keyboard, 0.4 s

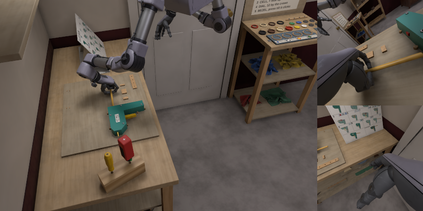R 2 796 1522, 3 82 -57, -76 39 52, 96, tips 15 -12 123, 26 105 124, 5 106 125, -16 106 122, -40 102 103. L -321 960 1151, 0 100 0, -86 0 -51, 0, tips 15 -40 107, 22 -62 109, 5 -44 66, -12 -41 59, -27 -39 53. Base. Camera 1846, -2 68 73, 100 4 0

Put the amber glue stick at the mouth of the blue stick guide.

L> a3 s7 i1 q1
